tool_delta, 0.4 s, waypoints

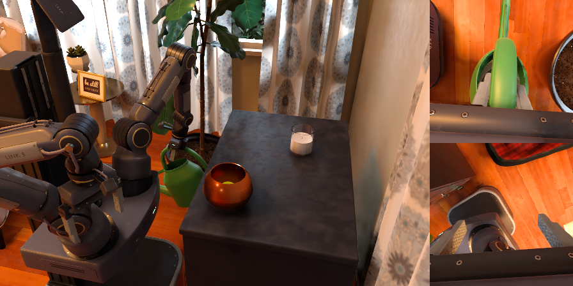R -267 608 636, 0 100 0, -63 0 -78, 110. L -203 1020 1490, -25 96 7, 28 0 96, 26. Camera 1494, -1 54 84, 100 1 0

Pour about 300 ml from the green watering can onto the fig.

R500500500500500500500 L499505474497481515474
